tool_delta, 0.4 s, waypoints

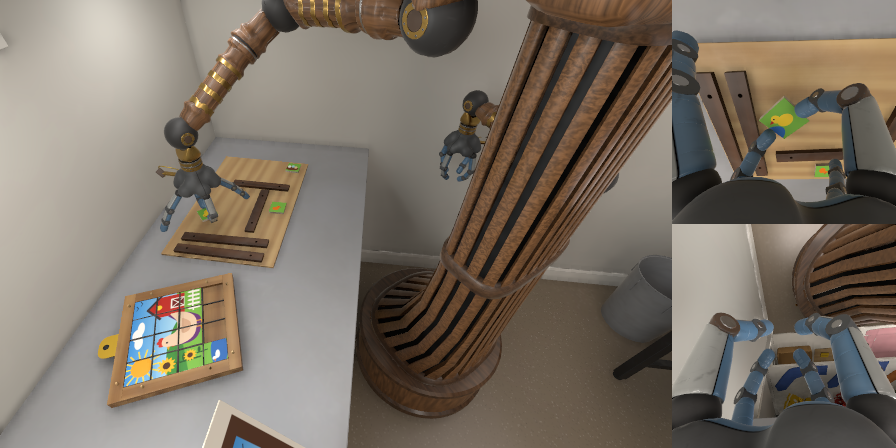R 477 762 1077, 0 100 0, -83 0 -55, 50, tips 0 -35 178, 35 0 179, 0 35 179, -35 0 179. L -399 729 788, -1 100 0, -59 0 81, 45, tips 0 33 163, 134 0 167, 0 -31 164, -134 0 167. Base. Camera 785, 1 70 71, 100 -2 0

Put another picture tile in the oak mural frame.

R500500500500500500499t500500500i500500500m500500500r500500500 L538393491500500511496t500499499i502500499m500502499r499500500 B500500500
